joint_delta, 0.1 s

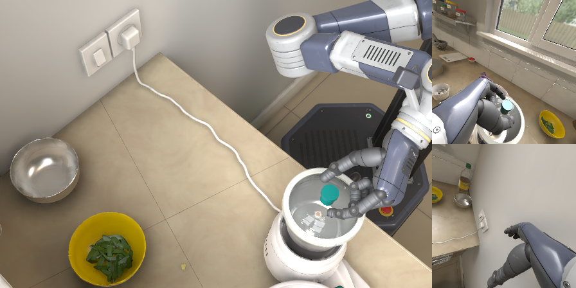R joints -65 97 35 72 -74 -108 -2, 482 52 424, 0 0 -100, 100 0 0, 96, tips 15 -12 123, 21 106 124, 4 106 125, -13 107 122, -28 104 102. L joints 7 71 68 128 -25 -98 2, 343 539 289, 79 5 -61, 5 -100 -2, 27, tips 16 -19 124, 15 -76 125, 7 -44 66, -10 -42 58, -22 -41 53. Torso joints 655. Camera 547 884 1072, -3 -48 -87, -100 3 2

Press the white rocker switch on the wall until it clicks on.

R500500500500500500500500 L513520468499473478504515t499511501i500491501m500500506r500500504l501501504
